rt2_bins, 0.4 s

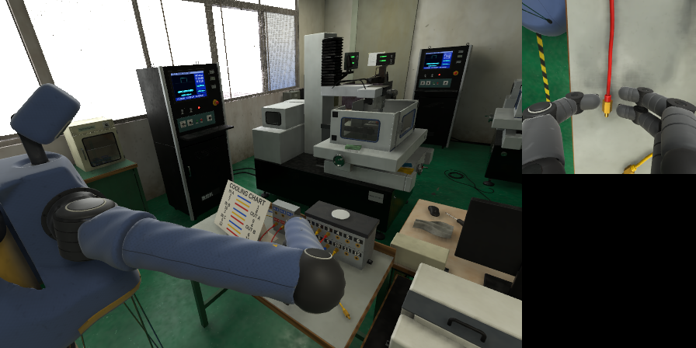R 614 -474 872, 0 1 -100, 100 4 0, 25, tips 0 -25 159, 15 23 160, -15 23 160. Base. Camera -15 -938 1787, 67 63 -40, 66 -74 -7

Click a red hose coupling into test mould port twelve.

0 128 128 118 128 128 128 213 128 128 128 128 128 128 128 128 128 128 128 128
